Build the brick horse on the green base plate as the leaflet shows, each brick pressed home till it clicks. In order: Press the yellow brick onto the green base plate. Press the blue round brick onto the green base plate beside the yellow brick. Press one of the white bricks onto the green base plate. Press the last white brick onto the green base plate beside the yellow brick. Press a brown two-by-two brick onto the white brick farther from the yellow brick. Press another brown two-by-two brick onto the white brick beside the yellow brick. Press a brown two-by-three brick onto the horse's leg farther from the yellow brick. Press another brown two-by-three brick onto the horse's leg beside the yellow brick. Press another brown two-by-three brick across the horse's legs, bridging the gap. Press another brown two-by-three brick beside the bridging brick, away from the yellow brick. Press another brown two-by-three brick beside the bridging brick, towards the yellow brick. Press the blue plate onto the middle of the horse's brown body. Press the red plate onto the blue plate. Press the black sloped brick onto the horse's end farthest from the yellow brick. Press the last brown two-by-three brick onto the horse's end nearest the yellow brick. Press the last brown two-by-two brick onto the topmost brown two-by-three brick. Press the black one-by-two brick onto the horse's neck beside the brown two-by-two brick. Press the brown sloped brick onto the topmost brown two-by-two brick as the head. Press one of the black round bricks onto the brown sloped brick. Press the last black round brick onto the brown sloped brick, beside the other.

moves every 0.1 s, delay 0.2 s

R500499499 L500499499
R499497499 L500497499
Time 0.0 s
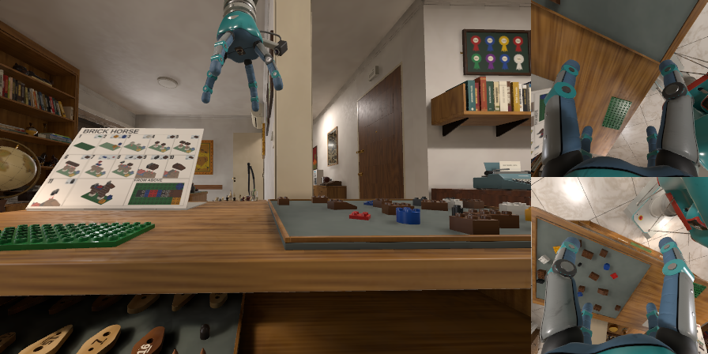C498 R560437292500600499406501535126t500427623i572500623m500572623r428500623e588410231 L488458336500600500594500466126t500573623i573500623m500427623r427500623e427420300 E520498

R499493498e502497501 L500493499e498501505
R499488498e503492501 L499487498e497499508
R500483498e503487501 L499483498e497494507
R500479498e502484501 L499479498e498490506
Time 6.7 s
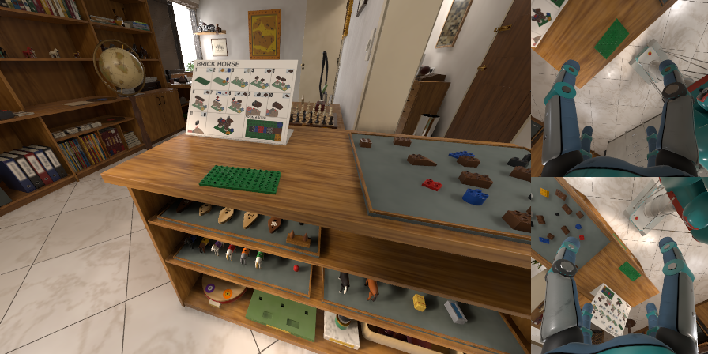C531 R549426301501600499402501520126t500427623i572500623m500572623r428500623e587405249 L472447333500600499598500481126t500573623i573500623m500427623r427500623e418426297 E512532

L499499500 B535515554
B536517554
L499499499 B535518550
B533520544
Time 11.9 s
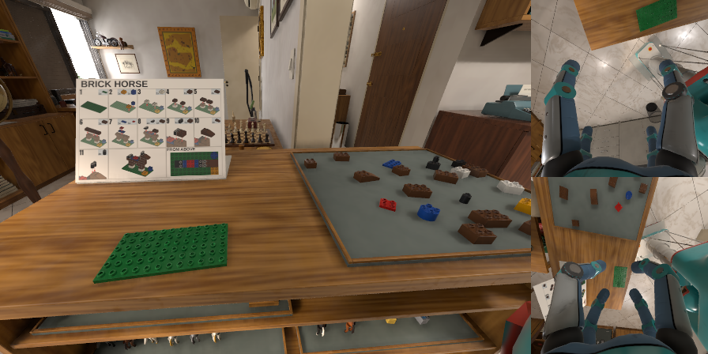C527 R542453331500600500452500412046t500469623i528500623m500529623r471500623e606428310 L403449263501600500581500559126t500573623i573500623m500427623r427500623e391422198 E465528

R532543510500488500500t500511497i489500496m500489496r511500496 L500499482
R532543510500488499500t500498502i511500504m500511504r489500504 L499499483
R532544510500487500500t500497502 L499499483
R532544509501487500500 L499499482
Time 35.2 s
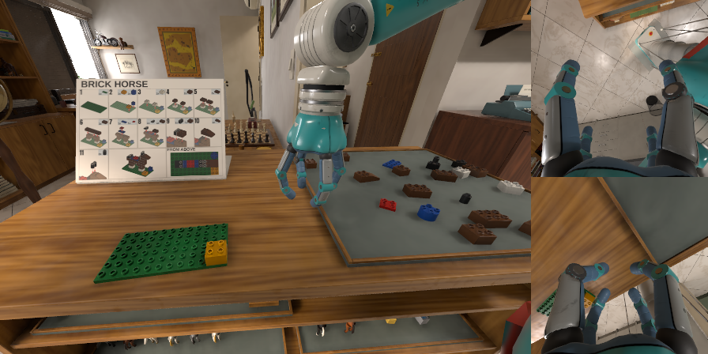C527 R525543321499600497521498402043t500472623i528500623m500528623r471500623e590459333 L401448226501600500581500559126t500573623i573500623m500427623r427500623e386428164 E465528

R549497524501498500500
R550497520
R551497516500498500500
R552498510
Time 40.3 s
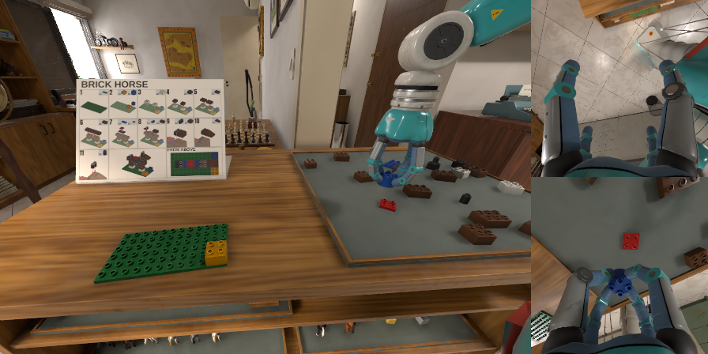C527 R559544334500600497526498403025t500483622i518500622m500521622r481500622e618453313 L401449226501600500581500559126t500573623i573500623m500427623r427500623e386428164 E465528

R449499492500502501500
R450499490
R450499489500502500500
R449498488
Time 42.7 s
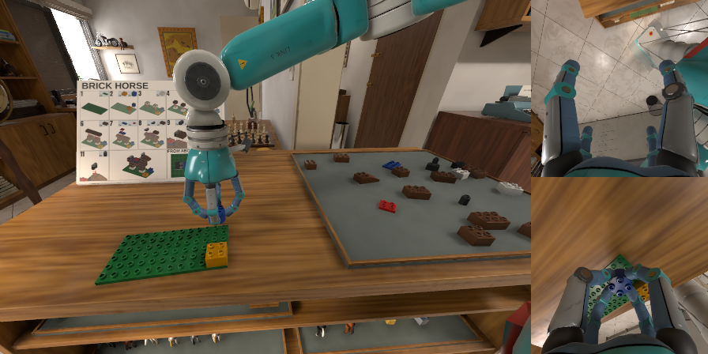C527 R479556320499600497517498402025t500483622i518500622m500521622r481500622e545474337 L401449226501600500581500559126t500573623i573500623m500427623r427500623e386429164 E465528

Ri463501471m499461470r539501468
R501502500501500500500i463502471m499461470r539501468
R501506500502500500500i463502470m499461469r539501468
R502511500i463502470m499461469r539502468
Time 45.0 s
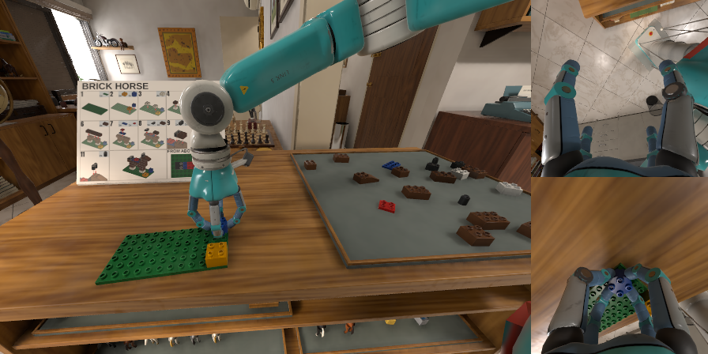C527 R479564321499600499517499401025t500483622i519500622m500521622r481500622e543478337 L401449226501600500581500559126t500573623i573500623m500427623r427500623e386429164 E465528

R501510500t500527480i462500469m500462471r538500469
R501507500
R501502500
R501500500
hold
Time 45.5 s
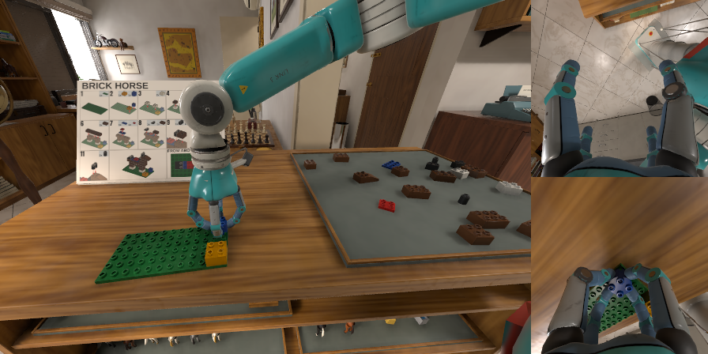C527 R479563321499600499517500402025t500483621i518500622m500521622r481500622e543477337 L401449226501600500581500559126t500573623i573500623m500427623r427500623e386429164 E465528

hold
Rt500521487i469500479m500469480r532500479
Rt500508496i488500495m500488495r512500495
Rt500499500i501500500m500501500r499500500
Rt500498500i502500500m500502500r498500500
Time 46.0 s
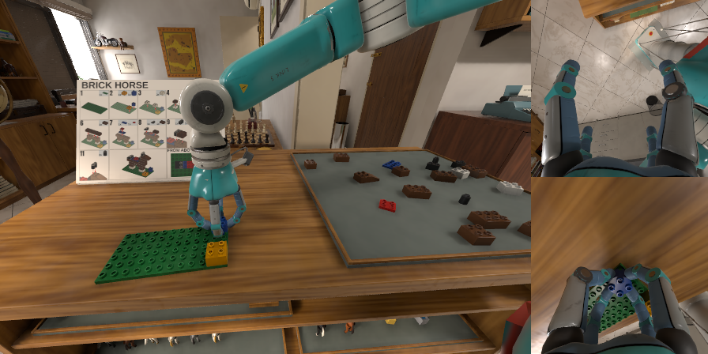C527 R479563321499600499517499402026t500482622i519500622m500521622r480500622e543477337 L401449226501600500581500559126t500573623i573500623m500427623r427500623e386429164 E465528

Rt500497500i503500500m500503500r498500500
Rt500496500i503500500m500503500r497500500
Rt500493500i506500500m500506500r494500500
R500499499t500494501i506500501m500505501r493500501
Rm500506501r493500501
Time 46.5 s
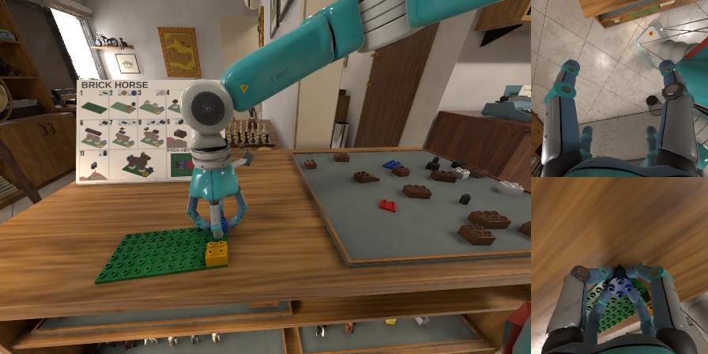C527 R479564321499600499517499401033t500478622i522500622m500525622r477500622e543477337 L401449226501600500581500559126t500573623i573500623m500427623r427500623e386429164 E465528

Rt500498501m500505502r494500501
R500498499m500505501
R501495499t500499500i501500500
R501489500t500499500m500501500r501500500
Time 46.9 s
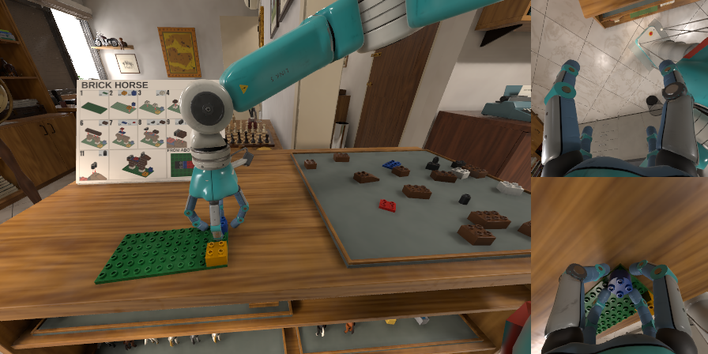C527 R479563321499600499517499401042t500473623i527500623m500529622r471500623e543477337 L401449226501600500581500559126t500573623i573500623m500427623r427500623e386429164 E465528

R501479500m500497500r502500500
R504471500r503500500
R517466503500497500500r502500500
R532466506500495500500m500498500
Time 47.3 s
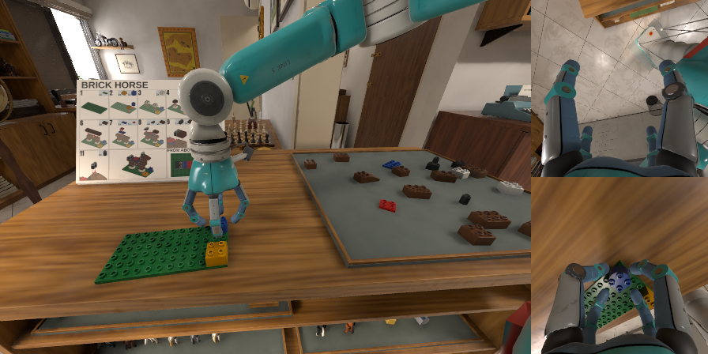C527 R480559321499600499517499401046t500472623i528500623m500532623r470500623e544475337 L401449226501600500581500559126t500573623i573500623m500427623r427500623e386429164 E465528

R544474508500495500500
R550484508500494500500
R553492509500493500500e552488497
R553497510500493499500e550489493
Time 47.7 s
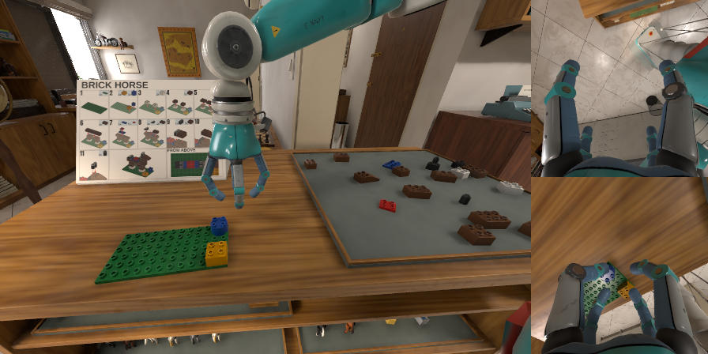C527 R494545324499600499524499403043t500472623i528500623m500528623r472500623e564464339 L401449226501600500581500559126t500573623i573500623m500427623r427500623e386429164 E465528

R554499510499493499500e550490489
R554499510499492499500
R554498510500492500500
R554499509500492499500
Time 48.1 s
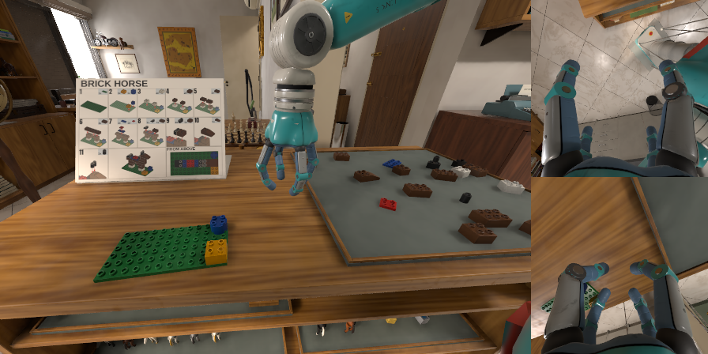C527 R517543328499600498534499406043t500472623i528500623m500528623r472500623e586459335 L401448226501600500581500559126t500573623i573500623m500427623r427500623e386428164 E465528

R553498510500492499500
R553498510500491499500
R554498510500491500500
R554498510500491500500
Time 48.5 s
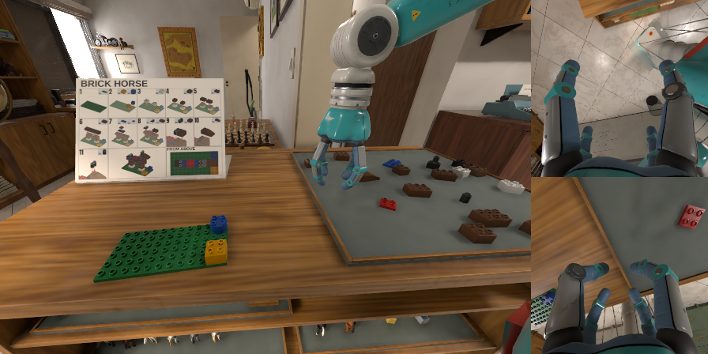C527 R540543333500600498545498411043t500472623i528500623m500528623r472500623e607456324 L401448226501600500581500559126t500573623i573500623m500427623r427500623e386428164 E465528

R554498510500490499500
R553498510500490499500
R553498510500491500500
R553498510501491500500
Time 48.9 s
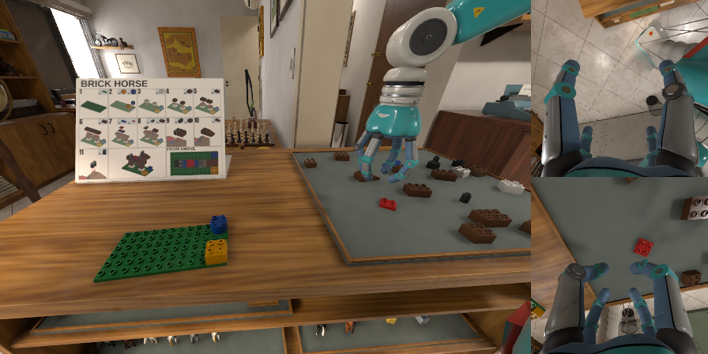C527 R564543337501600497557498418043t500472623i528500623m500528623r472500623e621452309 L401448226501600500581500559126t500573623i573500623m500427623r427500623e386428165 E465528

R554498510501490499500
R554498510500490499500
R554498510500491500500
R553498510500491500500e509498482
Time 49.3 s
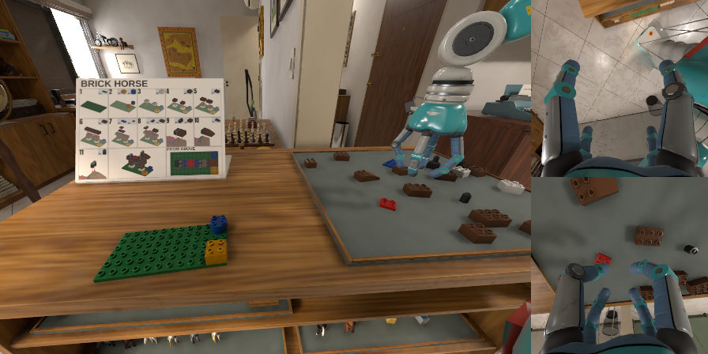C527 R584542341501600498567498425043t500472623i528500623m500528623r472500623e627449299 L401448226501600500581500559126t500573623i573500623m500427623r427500623e386428165 E465528

R553498510500491500500
R553498511501491500500
R554499510501491499500
R554498510500492499500
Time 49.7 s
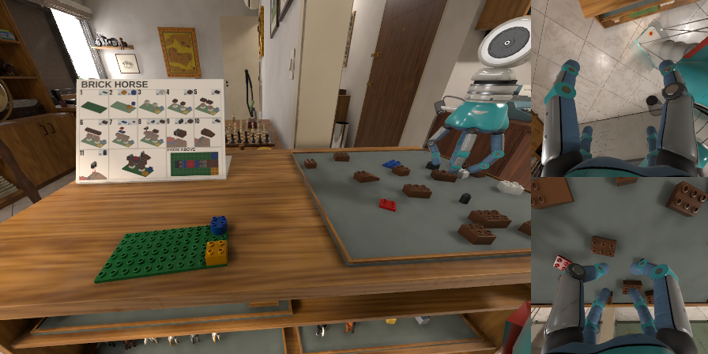C527 R610542346500600498577498436043t500472623i528500623m500528623r472500623e631448290 L401449226501600500581500559126t500573623i573500623m500427623r427500623e386428164 E465528

R554498510500493499500
R553500510500493500500
R553502510500493500500
R552504509500493500500
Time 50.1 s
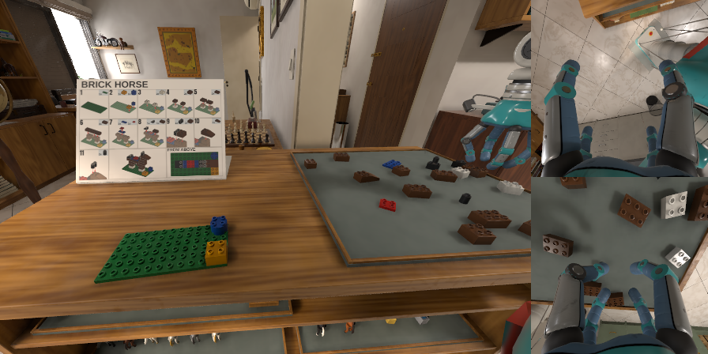C527 R633542351501600498583498445043t500472623i528500623m500528623r472500623e631449292 L401449226501600500581500559126t500573623i573500623m500427623r427500623e386428164 E465528

R545508508500494499500
R537512507500496499500
R524514505501497499500
R513514503
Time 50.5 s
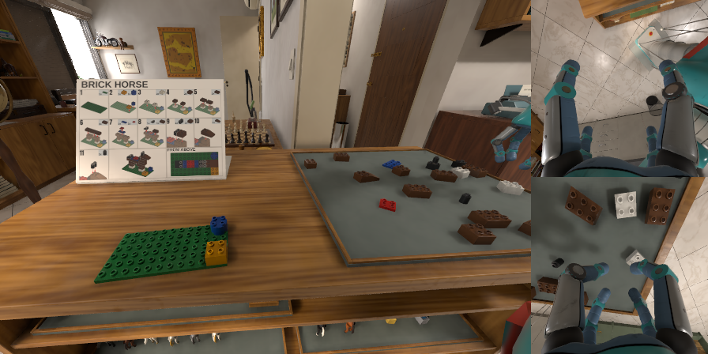C527 R653545354501600498588498453043t500472623i528500623m500528623r472500623e627453302 L401448226501600500581500559126t500573623i573500623m500427623r427500623e386428164 E465528

R506510501
R502505500
hold
R499500499
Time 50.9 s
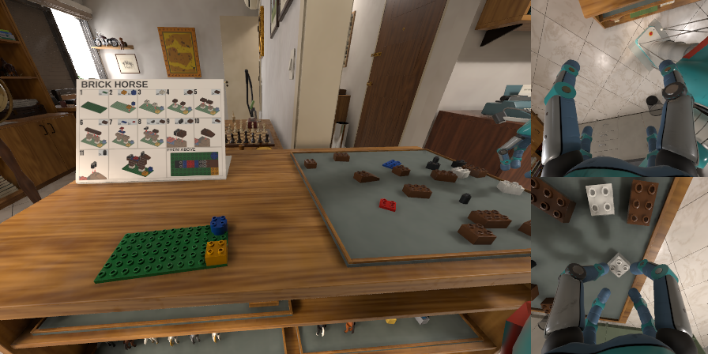C527 R659550356502600498589498454043t500472623i528500623m500528623r472500623e624456307 L401448226501600500581500559126t500573623i573500623m500427623r427500623e386428164 E465528

hold
hold
R500509499t500501500i499500500m500498500r502500500
R499520499m500499500r501500500
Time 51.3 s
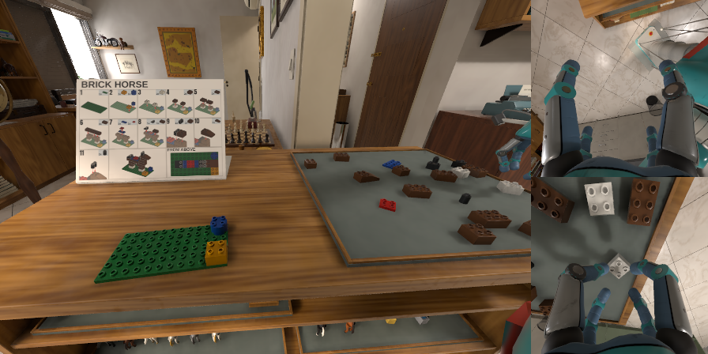C527 R659551356502600499589498454043t500472623i528500623m500528623r472500623e624456307 L401448226501600500581500559126t500573623i573500623m500427623r427500623e386428164 E465528

R499522499
R500517500e498513507
R500510500
R501506499
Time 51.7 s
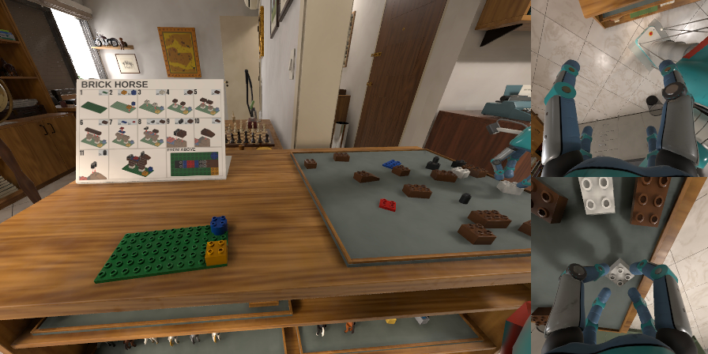C527 R658557355502600498589498454041t500473623i527500623m500527623r473500623e622460310 L401448226501600500581500559126t500573623i573500623m500427623r427500623e386428164 E465528

hold
hold
R500499499
hold
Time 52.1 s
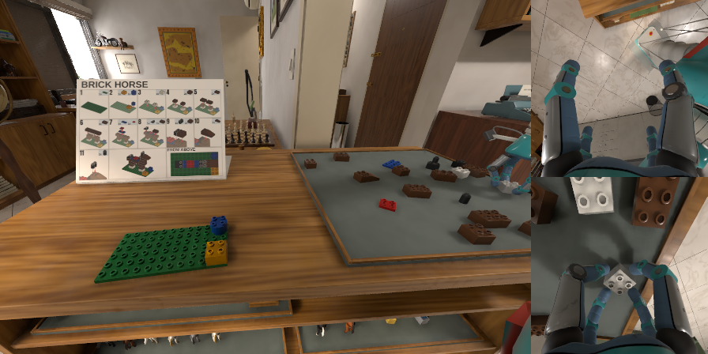C527 R658561356502600499589498454041t500473623i527500623m500527623r473500623e622462311 L401448226501600500581500559126t500573623i573500623m500427623r427500623e386428164 E465528

Rt500504500i496500500m500496500r504500500
Ri495500500m500495500r505500500
Rt500505500m500495500r505500500
Rt500505500i495500500m500495500r505500500
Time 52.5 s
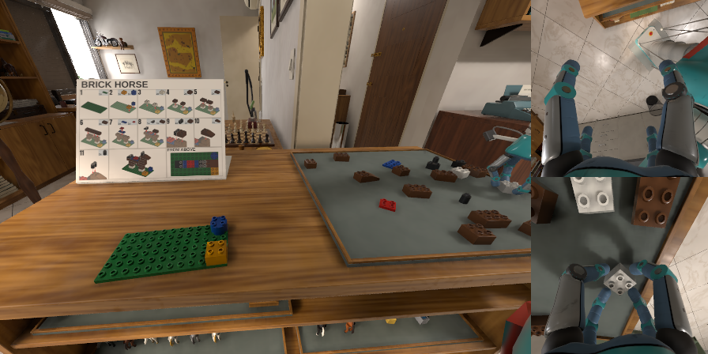C527 R658561355502600499589498454038t500474623i526500623m500526623r474500623e622462311 L401448226501600500581500559126t500573623i573500623m500427623r427500623e386428164 E465528

Rt500504500i495500500m500495500r505500500
Rt500505500i495500500m500495500r505500500
Rt500501499i498500499m500498499r502500499
Rt500512494i482500491m500481491r518500491
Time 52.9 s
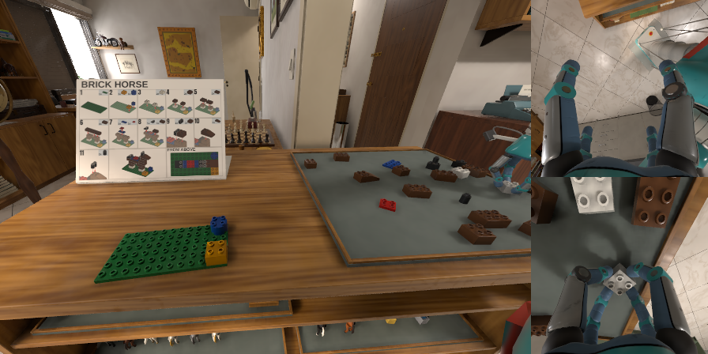C527 R658561355502600499589498454029t500479623i522500624m500522624r479500624e622462311 L401448226501600500581500559126t500573623i573500623m500427623r427500623e386428164 E465528

Rt500523486i467500478m500467477r533500477
Rt500530479i460500467m500460466r540500467
Rt500529480i461500468m500461467r539500468
R500496500i462500469m500461469r538500469
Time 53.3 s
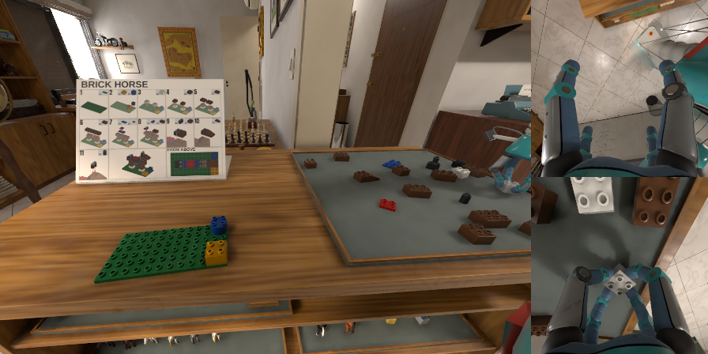C527 R658561355502600499589498454025t500481622i519500622m500519622r481500622e622462311 L401448226501600500581500559126t500573623i573500623m500427623r427500623e386428164 E465528

R500492500t500528481
R500483499
R498475499500499500500
R488469497500498500500
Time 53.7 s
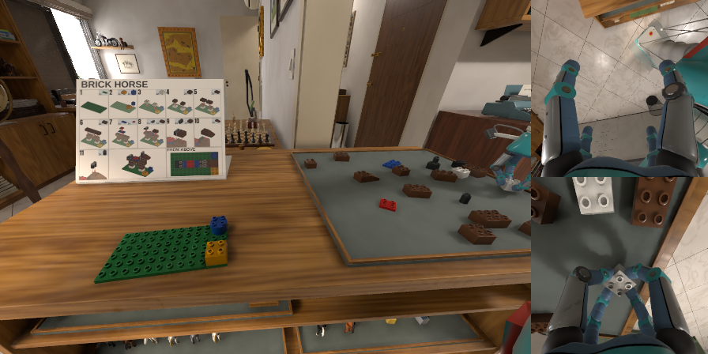C527 R658558355502600498589498454025t500481622i519500622m500519622r481500622e623460310 L401448226501600500581500559126t500573623i573500623m500427623r427500623e386428164 E465528

R475468494
R462474492500498500500e511477471
R451483490500496500500
R446491489500496500500
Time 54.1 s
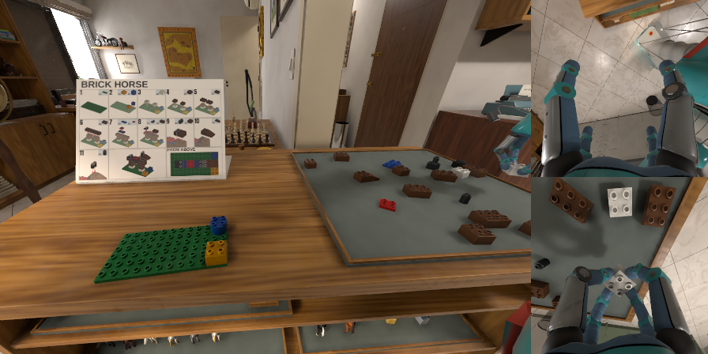C527 R648546353502600499590498457025t500481622i519500622m500519622r481500622e628450298 L401448226501600500581500559126t500573623i573500623m500427623r427500623e386428164 E465528

R445496490500496501500
R445499490499496501500
R445499490499496500500
R445499490500496500500
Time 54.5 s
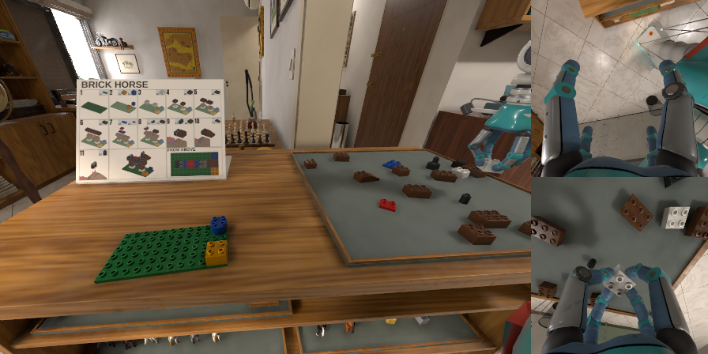C527 R625544349502600499593498463025t500481622i519500622m500519622r481500622e629445293 L401449226501600500581500559126t500573623i573500623m500427623r427500623e386428164 E465528

R445499490500495501500
R445500490499495501500
R445500491500495500500
R445500491500495500500
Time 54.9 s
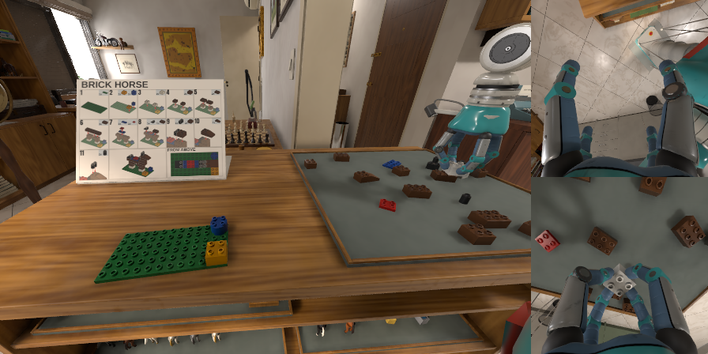C527 R601544345502600498595498469025t500481622i519500622m500519622r481500622e628445296 L401449226501600500581500559126t500573623i573500623m500427623r427500623e386428164 E465528

R446500491500495501500
R446500491500495501500
R445499491500495500500
R445499491500495500500
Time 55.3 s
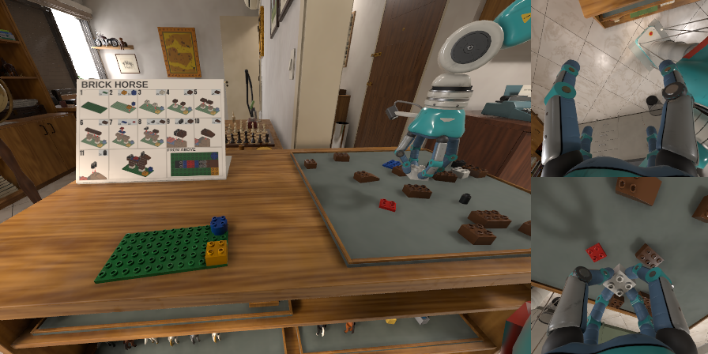C527 R577545341502600499597498477025t500481622i519500622m500519622r481500622e624450305 L401449226501600500581500559126t500573623i573500623m500427623r427500623e386428164 E465528

R445500491500495501500e475517533
R445500491500494501500e470517534
R445499491500494500500
R446500489499494500500
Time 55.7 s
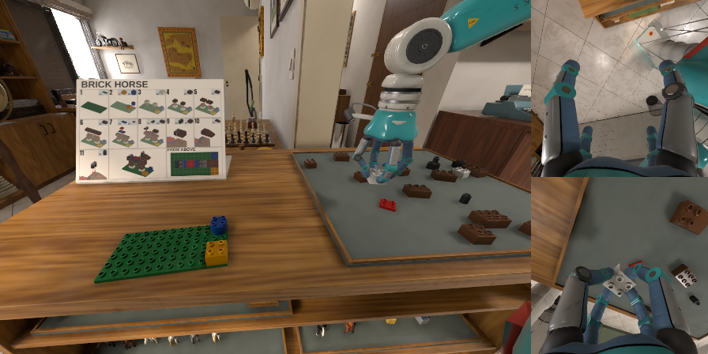C527 R556545338502600499599498483025t500481622i519500622m500519622r481500622e617456315 L401448226501600500581500559126t500573623i573500623m500427623r427500623e386428164 E465528

R446499489500494500500
R446499489500495500500
R446499489500495501500
R446500487500495501500
